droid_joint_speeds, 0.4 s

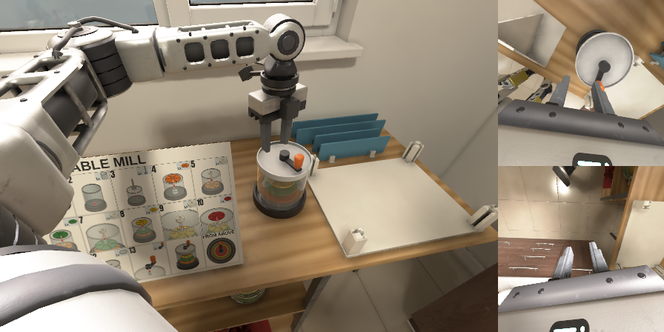R joints 98 63 -75 121 -75 107 -89, 350 -250 1135, 0 0 -100, 50 87 0, 32. L joints 91 46 -88 91 93 -92 -68, 485 229 1041, -2 -4 -100, 92 -38 0, 42. Torso joints 477. Base. Head 34 43. Camera 109 46 1355, 61 41 -68, 56 -83 0

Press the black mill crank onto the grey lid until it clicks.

[0.00, 0.00, 0.00, 0.00, 0.00, 0.00, 0.00, 0.71, 0.04, 0.25, 0.08, 0.51, 0.07, -0.08, 0.27, 0.62, 0.000, 0.000, 0.000, 0.000, 0.00, 0.00]
